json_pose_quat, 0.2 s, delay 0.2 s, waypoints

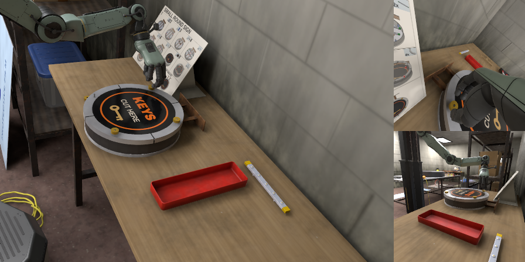R 753 -106 121, 0 0 -100, 4 -100 0, 34, tips 19 30 148, 30 82 150, 8 82 149, -13 49 80. Base. Camera -54 -1223 908, 57 57 -59, 78 -61 16
{"arm": {"position": [0.753, -0.106, 0.121], "rotation": [0.001, -1.000, -0.021, 0.002], "gripper": 0.034, "thumb": [0.019, 0.030, 0.148], "index": [0.030, 0.082, 0.150], "middle": [0.008, 0.082, 0.149], "ring": [-0.013, 0.049, 0.080]}, "base": [0.000, 0.000, 0.000]}

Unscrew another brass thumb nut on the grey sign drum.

{"arm": {"position": [0.752, -0.107, 0.111], "thumb": [0.019, 0.029, 0.148], "index": [0.030, 0.083, 0.150], "middle": [0.008, 0.083, 0.149], "ring": [-0.013, 0.049, 0.079]}}
